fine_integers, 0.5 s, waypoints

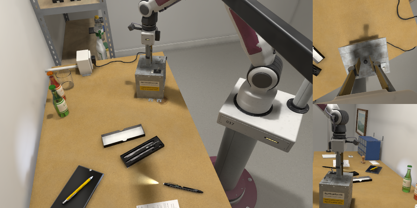R 60 -527 945, 0 -4 -100, -90 -43 1, 34. Camera 871 48 1629, -59 -39 -71, -54 84 -2
6021,-52686,94540,26297,-16541,426,3405

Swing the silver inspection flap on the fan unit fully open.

5991,-52682,94535,26296,-16539,432,1010
